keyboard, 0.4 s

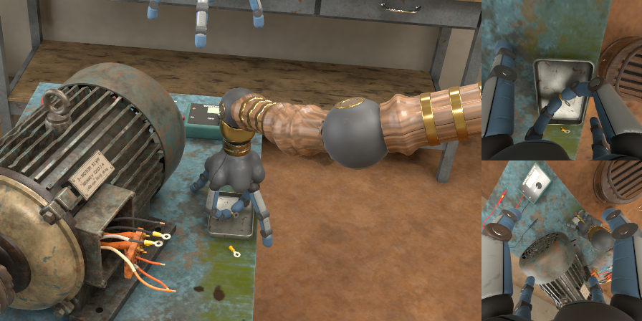R -31 648 1420, 0 100 0, -5 0 -100, 195, tips 0 -110 179, 109 0 179, 0 109 179, -109 0 179. L 48 1067 1291, 0 100 1, 72 0 70, 7, tips 0 13 162, 125 0 174, 0 -14 162, -114 0 178. Camera 1076, 4 58 81, 100 -6 0

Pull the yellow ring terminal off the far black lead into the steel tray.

L> r1 z7 thumb 0 2 0 index 18 0 -14 middle 0 -1 0 ring -22 0 -14
